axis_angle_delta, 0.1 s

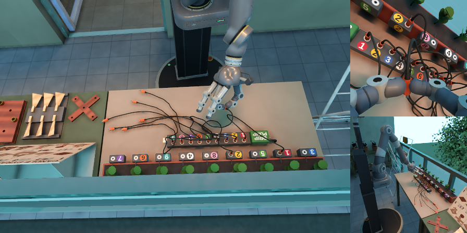R 575 25 184, 62 -21 -76, 21 -88 42, 3, tips 0 -16 158, 30 98 174, 0 11 160, -30 101 174. Base. Camera 961 -172 1009, -42 0 -91, 13 99 -7

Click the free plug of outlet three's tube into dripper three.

position: 0.3 5.2 0.2; rotation: 0.24 -0.81 -0.53 7.5; gripper: 0.0; thumb: 0.0 1.6 -1.0; index: 0.0 -0.1 0.1; middle: 0.0 -2.6 -1.9; ring: 0.0 -0.4 0.2
base: 0.0 0.0 0.0
